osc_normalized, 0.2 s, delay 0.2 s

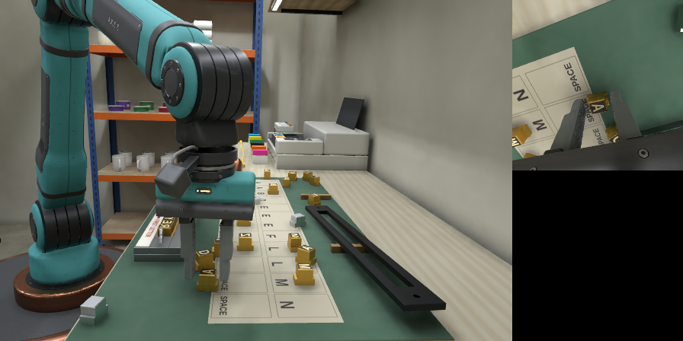R 638 -448 40, 0 0 -100, -99 -16 0, 32. Camera 777 -855 263, -19 96 -22, 98 20 3

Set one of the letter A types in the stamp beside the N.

[0.000, 0.000, 0.000, 0.000, 0.000, 0.000, 0.42]
